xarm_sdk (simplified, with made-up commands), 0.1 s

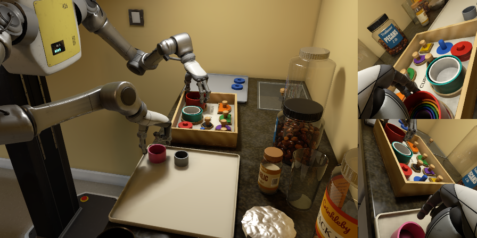R 532 -209 55, 0 0 -100, 70 71 0, 47, tips 12 8 134, 16 94 135, 7 47 80, -11 44 71. L 590 168 65, -1 -1 -100, -81 58 0, 82, tips 11 -3 134, 26 -100 136, 7 -101 136, -11 -46 62. Base. Camera 783 -948 573, -20 85 -48, 97 22 -1
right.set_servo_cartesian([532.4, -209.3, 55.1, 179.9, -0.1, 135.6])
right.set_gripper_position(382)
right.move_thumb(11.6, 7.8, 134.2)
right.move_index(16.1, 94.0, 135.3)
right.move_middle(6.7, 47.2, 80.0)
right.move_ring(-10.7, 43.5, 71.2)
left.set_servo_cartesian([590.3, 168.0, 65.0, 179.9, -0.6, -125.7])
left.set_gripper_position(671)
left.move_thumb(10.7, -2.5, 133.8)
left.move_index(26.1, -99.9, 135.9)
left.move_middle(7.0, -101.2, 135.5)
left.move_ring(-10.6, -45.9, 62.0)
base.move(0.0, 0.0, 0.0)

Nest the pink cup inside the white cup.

right.set_servo_cartesian([532.5, -210.0, 49.1, 179.9, 0.0, 135.6])
right.set_gripper_position(354)
right.move_thumb(12.1, 10.4, 134.2)
right.move_index(16.1, 89.0, 135.3)
right.move_middle(6.8, 47.4, 79.4)
right.move_ring(-10.8, 43.1, 70.9)
left.set_servo_cartesian([589.7, 168.2, 53.2, 180.0, -0.6, -125.7])
left.set_gripper_position(550)
left.move_thumb(8.7, -9.5, 133.9)
left.move_index(25.7, -97.1, 136.5)
left.move_middle(7.0, -96.9, 135.5)
